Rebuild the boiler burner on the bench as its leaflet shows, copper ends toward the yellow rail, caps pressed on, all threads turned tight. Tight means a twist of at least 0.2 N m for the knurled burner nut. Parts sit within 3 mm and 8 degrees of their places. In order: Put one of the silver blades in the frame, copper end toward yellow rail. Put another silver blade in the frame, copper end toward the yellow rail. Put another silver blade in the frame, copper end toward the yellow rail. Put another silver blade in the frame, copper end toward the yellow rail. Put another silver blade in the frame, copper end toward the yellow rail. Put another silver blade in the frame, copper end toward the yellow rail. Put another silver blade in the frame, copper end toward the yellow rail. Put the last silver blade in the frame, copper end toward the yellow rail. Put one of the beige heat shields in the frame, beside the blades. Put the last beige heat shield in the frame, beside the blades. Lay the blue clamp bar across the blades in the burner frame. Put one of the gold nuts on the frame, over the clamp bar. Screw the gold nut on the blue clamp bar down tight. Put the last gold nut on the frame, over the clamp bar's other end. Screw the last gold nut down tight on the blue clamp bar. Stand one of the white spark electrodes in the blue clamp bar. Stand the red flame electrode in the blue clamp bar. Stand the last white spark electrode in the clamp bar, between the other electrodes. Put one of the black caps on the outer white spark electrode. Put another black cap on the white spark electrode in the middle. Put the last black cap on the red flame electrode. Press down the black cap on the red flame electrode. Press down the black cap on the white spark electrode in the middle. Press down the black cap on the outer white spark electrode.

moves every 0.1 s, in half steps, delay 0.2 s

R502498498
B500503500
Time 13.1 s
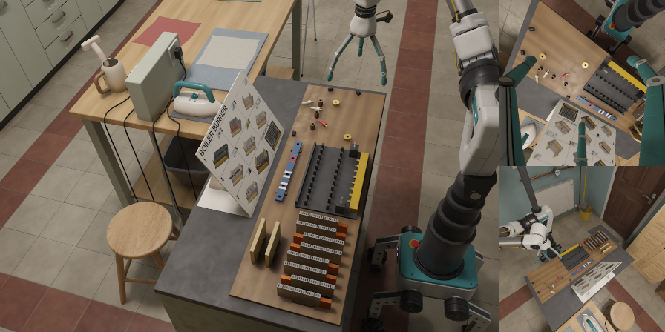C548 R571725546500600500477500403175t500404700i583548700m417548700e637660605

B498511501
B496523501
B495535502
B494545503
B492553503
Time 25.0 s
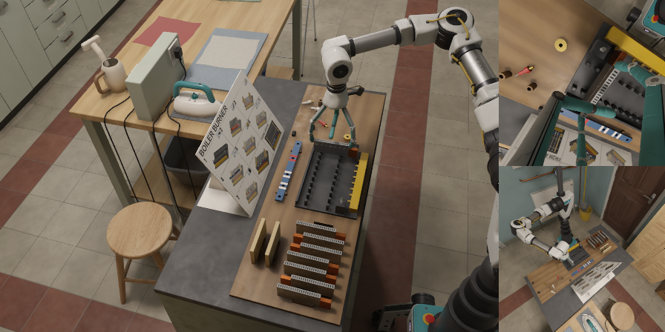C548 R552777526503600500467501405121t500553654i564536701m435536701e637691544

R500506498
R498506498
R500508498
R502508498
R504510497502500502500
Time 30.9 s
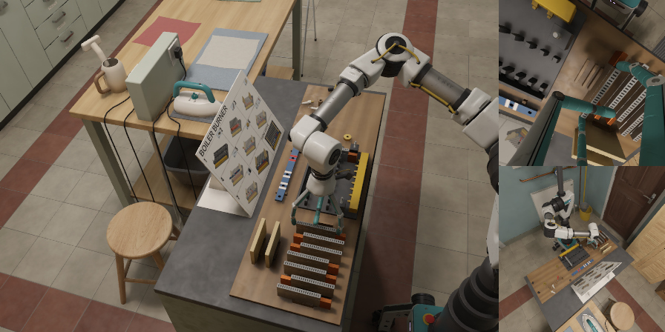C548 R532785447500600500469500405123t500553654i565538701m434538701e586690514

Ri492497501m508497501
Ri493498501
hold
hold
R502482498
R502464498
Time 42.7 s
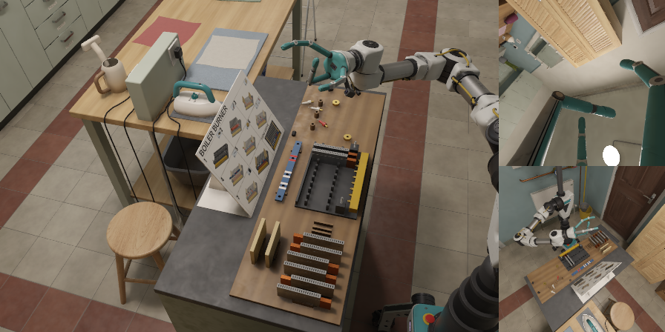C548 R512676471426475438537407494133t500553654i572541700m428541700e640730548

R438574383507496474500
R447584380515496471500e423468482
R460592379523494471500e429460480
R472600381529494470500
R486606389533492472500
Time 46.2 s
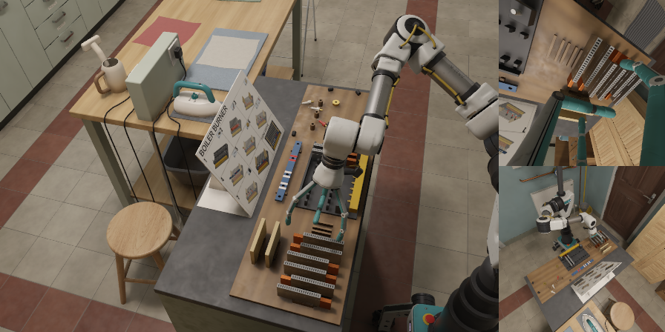C548 R530769433487598486469483407133t500553654i572541700m428541700e593678515

R524546510517498483500
R513540504510500490500
R506524499
hold
hold
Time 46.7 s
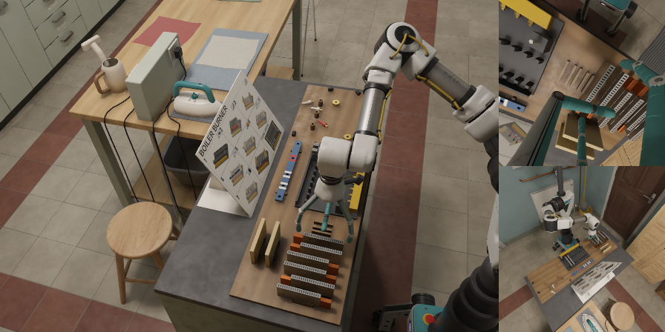C548 R536779437500600500469500405133t500553654i572541700m428541700e586679509

hold
R502510498e498502498
R502522498
R502530498
R502528498
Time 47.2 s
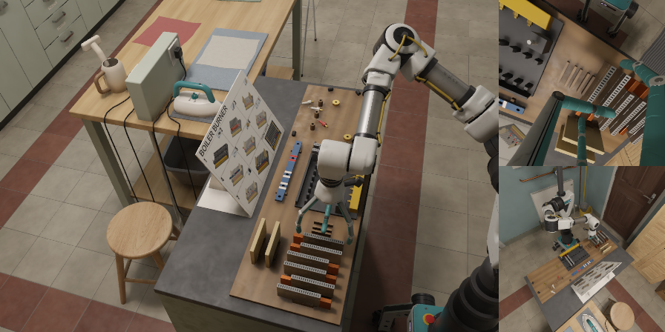C548 R536781437500600500468500405133t500553654i572541700m428541700e586679508

R502518500
R502508498
hold
hold
R502498498
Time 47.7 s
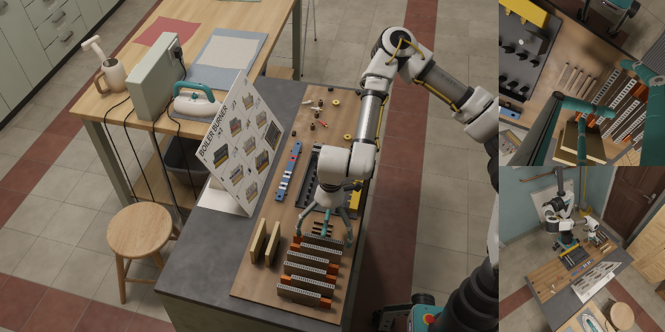C548 R536785437500600500469500405133t500553654i572541700m428541700e585681508

hold
Ri493496502m507496502
hold
Ri493496502m507496502
Ri493496501m507496501
Ri493496501m507496501
Ri492497501
hold
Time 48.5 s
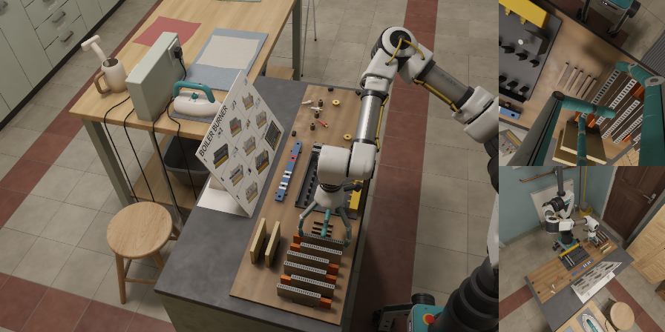C548 R536785437500600500468500405122t500553654i565536702m435537702e585681508

Ri493499501m507499501
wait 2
R502484498
R502466498
R502438498
R502416500e522464500
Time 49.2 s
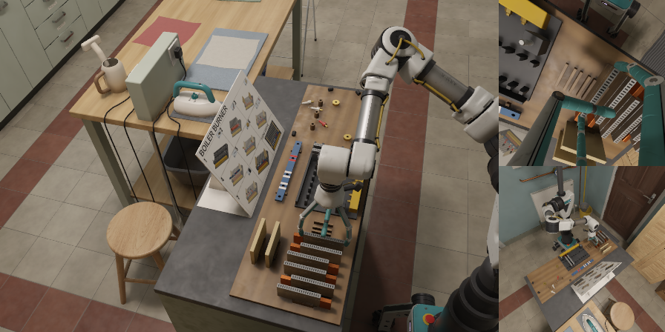C548 R536783437500600500468500405121t500553654i564536702m435536702e585681508

R508398509500510500500e536454508
R514392522502522498500e545452514
R522412541500542498500e554462529
R529444558500558498500
R532472565500572500500
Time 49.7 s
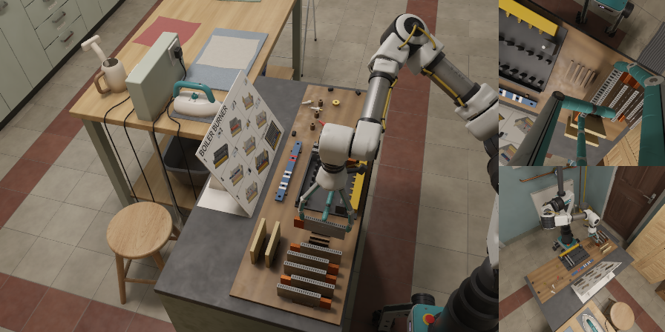C548 R538764440500600500458500409121t500553654i564536702m435536702e593671510

R534488563502578500500
R532496555502582498500e553486533
R529498550502582498500
R526498544502584500500
R524496540502584500500
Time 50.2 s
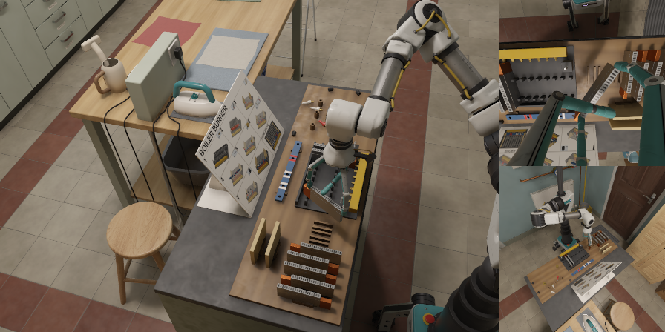C548 R544761454501600500416501446121t500553654i564536702m435536702e605668519

R521496537502586500500e538490517
R515496536502586500500e535488514
R512498532502586500500e532486510
R508498533502586500500e526504518
R504496534502586500500e523514524
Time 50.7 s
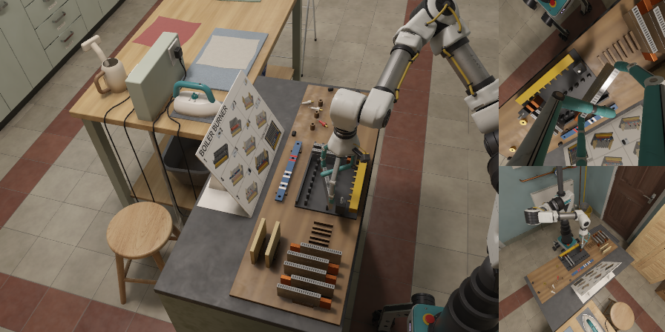C548 R548761463501600500400501507121t500553654i564536702m435536702e613665522

R501496536502588500500
R497496537502588500500e519520525
R495498540502586500500e517524525
R494498544502586500500e517526525
R491498548502586500500e516534530
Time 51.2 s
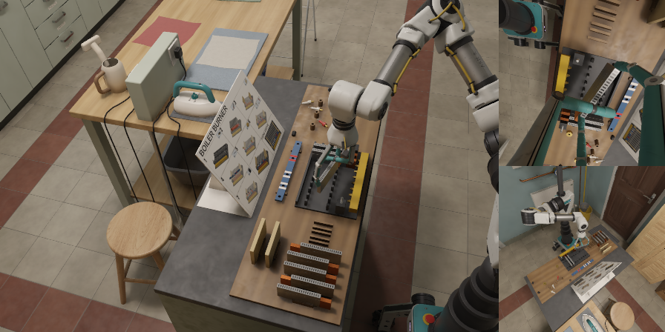C548 R548760471502600500425501566121t500553654i564536702m435536702e617668526

R489496553502586500500
R488496557502584500500e516536530
R487498563504582499500e518536529
R488502569504580499500e519534527
R489512571504576499500e519534525
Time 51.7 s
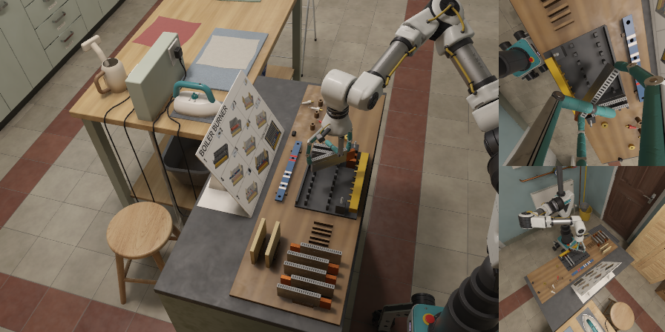C548 R545761483502600499479501598121t500553654i564536702m435536702e620675532

R490526569502570500500e517542527
R493546550502556500500e509546525
R494560532502542502500e499538516
R496560511502524502500e494528509
R498548500
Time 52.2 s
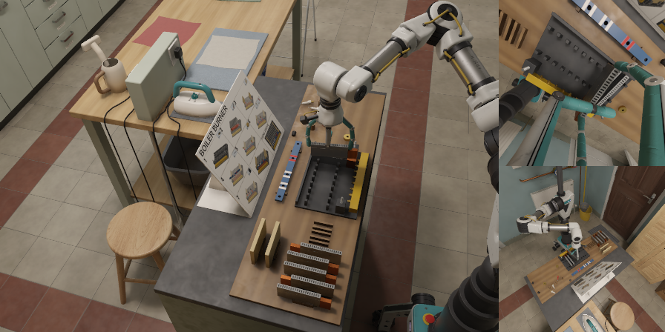C548 R543768496503600499527500596121t500553654i564536702m435536702e623682536

R502528498502502500500
hold
hold
hold
hold
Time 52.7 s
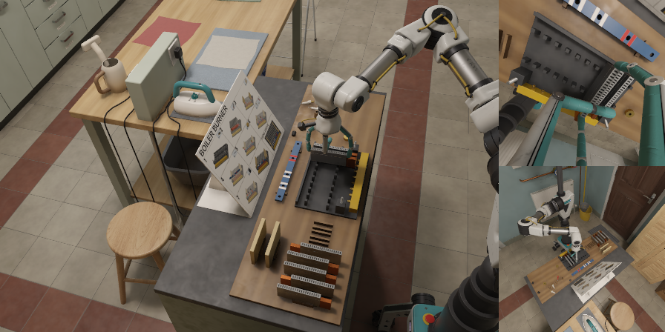C548 R542775497503600500531499595121t500553654i564536702m435536702e622685537

R501498496498500500500
R501502496496500501500
R501506496
R501508496
R501508496
R502508498
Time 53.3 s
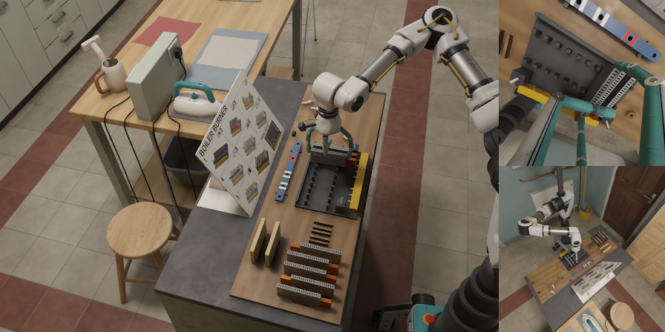C548 R542776496502600498531501595121t500553654i564536702m435536702e622686537

R502508498
R500506498
R498506498
R500508498500500502500e503516508
R502510498e504522509
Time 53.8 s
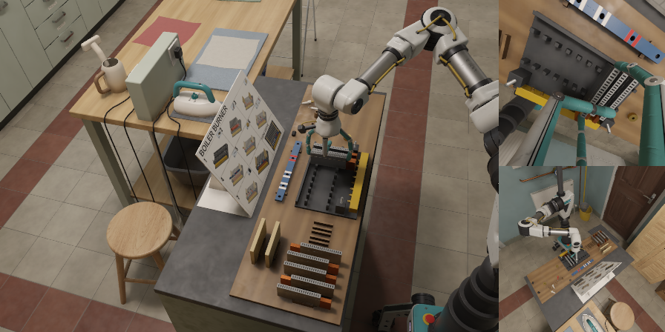C548 R542778496502600498531501595121t500553654i564536702m435536702e621686537

R504510497501500504500e509532515
R504510497
R504510497
R504510497500500502500
hold
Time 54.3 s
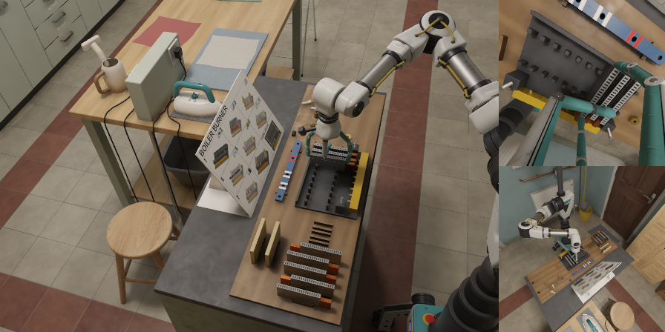C548 R542781496501600498531502595121t500553654i564536702m435536702e622691539

hold
hold
Ri504502500m497502500
Rm496502500
Ri505503499
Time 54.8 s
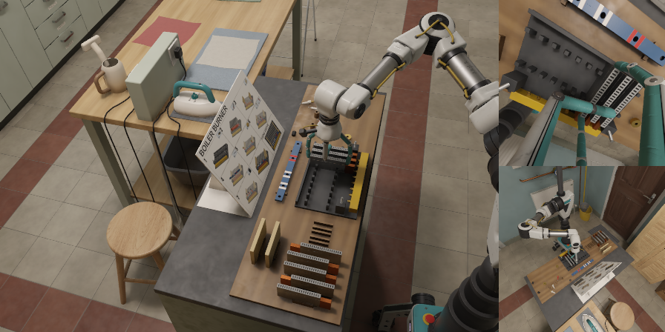C548 R542782496500600498531502595121t500553654i564536702m435536702e622691540

Ri506504499m495503499
Ri505504499
Ri502502499m497503498
Ri501502499
Ri501501499
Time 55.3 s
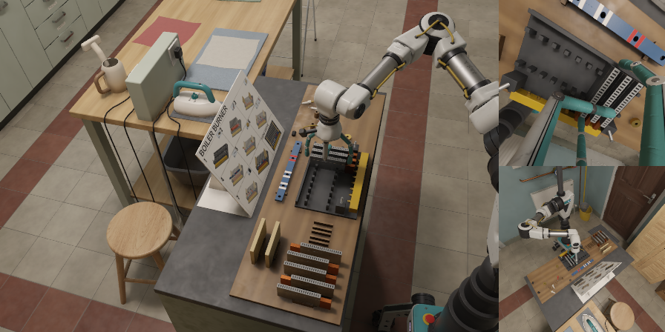C548 R542782496500600498531502595133t500553654i572541701m428540701e622691540

Ri500500499
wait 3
R501482496
R502466491500498502500
R504448475500486502500
R506444454500470502500
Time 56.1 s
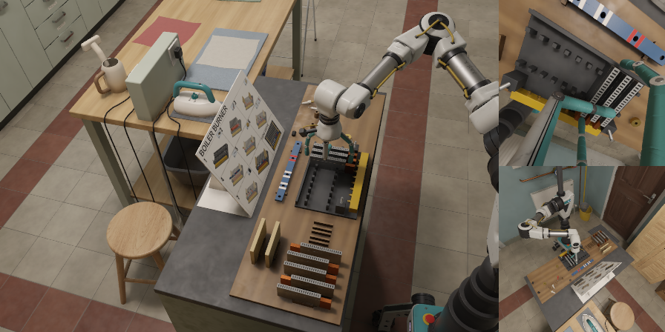C548 R542780496500600498531502595133t500553654i572541700m428541700e623691539

R505456430502450500500
R507474413502436500500e465478478
R510490409502424500500e461482477
R513496414500418500500e466488480
R514498422500416500500e468496483
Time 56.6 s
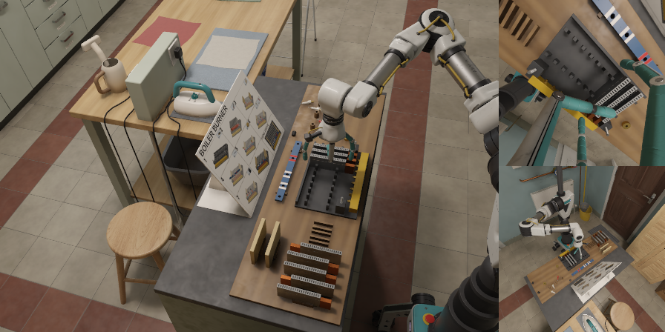C548 R543773483500600499495501600133t500553654i572541700m428541700e617686536

R513498428500414500500e471498485
R512500435500412502500e473502487
R511498439500412502500e475500486
R510500445500412500500e475504488
R507498448500412500500e473506487
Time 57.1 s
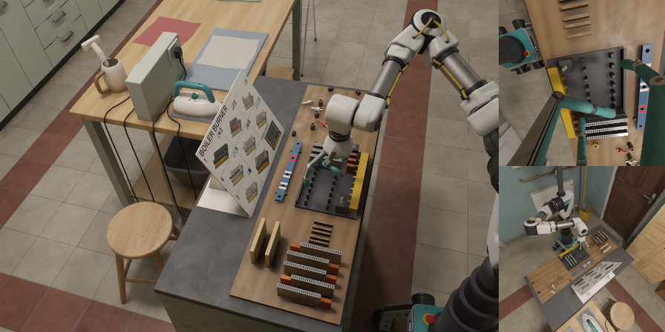C548 R546773469500600499441500581133t500553654i572541700m428541700e612684532

R503500451500410500500e473506487
R500498453500410500500e473504485
R498498456500410500500
R494498456500410500500
R490500455500410500500
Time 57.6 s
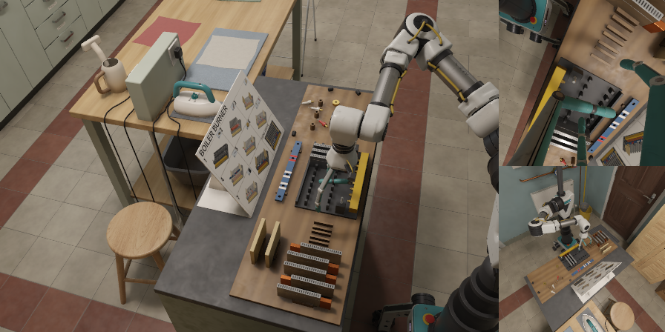C548 R546773458500600500402500521133t500553654i572541700m428541700e604684527

R485500454500412500500e465508478
R481500451500412500500
R476498447500412502500
R473498444500412502500
R473498440500414500500e454510462
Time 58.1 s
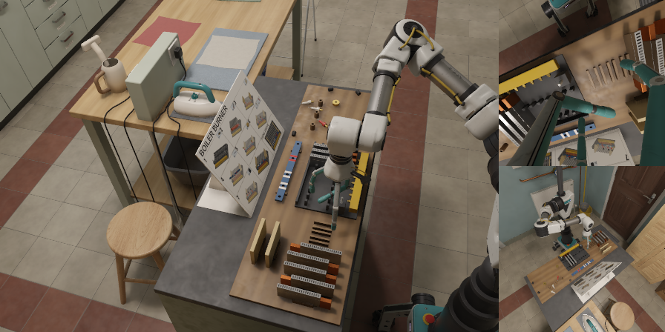C548 R542773448500600500410500456133t500553654i572541700m428541700e595686521

R470500434500418500500e451508454
R469502428500424500500
R469508428500432500500
R474518434500444500500
R481526453500460502500
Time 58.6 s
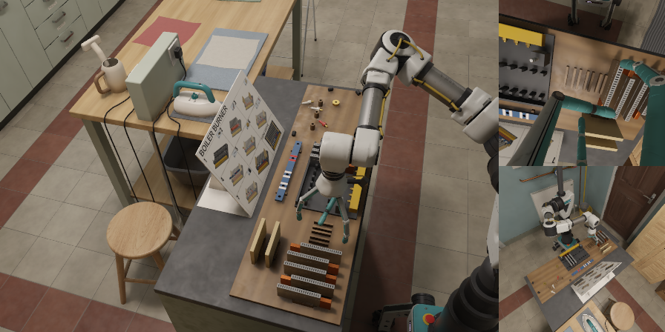C548 R536774434500600500451500413133t500553654i572541700m428541700e584688511

R491532471500476502500
R496522487500488502500
hold
hold
hold
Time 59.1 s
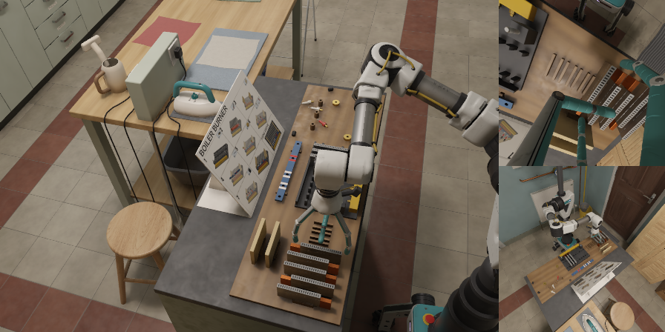C548 R533779428500600500468500405133t500553654i572541700m428541700e579692506

hold
R502510500
R504520497
R504528497
R502528498e498510502
R502520498
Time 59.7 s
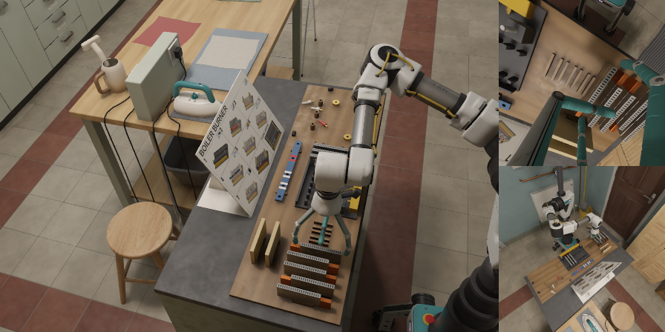C548 R533782428500600500469500405133t500553654i572541700m428541700e578693506

hold
hold
hold
Ri496498500m503499500
Ri493496502m507496502
Ri493496502m507496502
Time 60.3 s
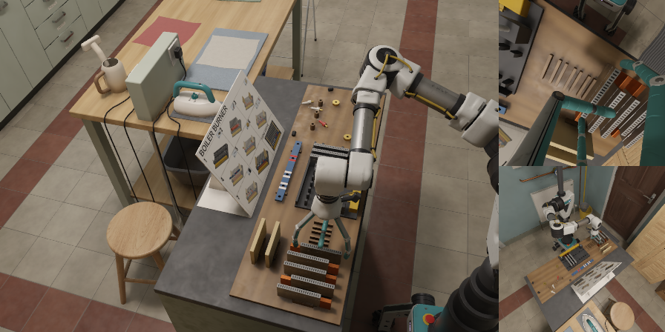C548 R533785428500600500468500405132t500553654i571541700m429541700e578694506

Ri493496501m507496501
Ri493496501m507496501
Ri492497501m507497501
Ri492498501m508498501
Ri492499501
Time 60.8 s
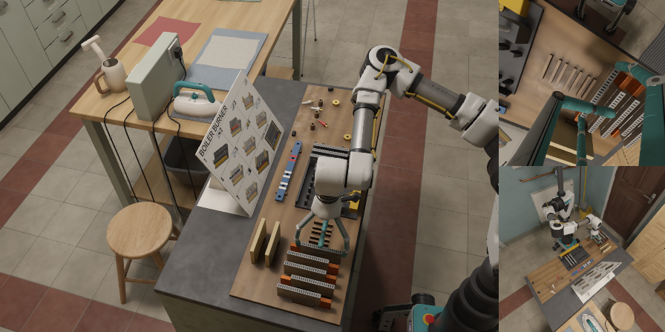C548 R533785428500600500468500405121t500553654i565536701m435536701e578694506

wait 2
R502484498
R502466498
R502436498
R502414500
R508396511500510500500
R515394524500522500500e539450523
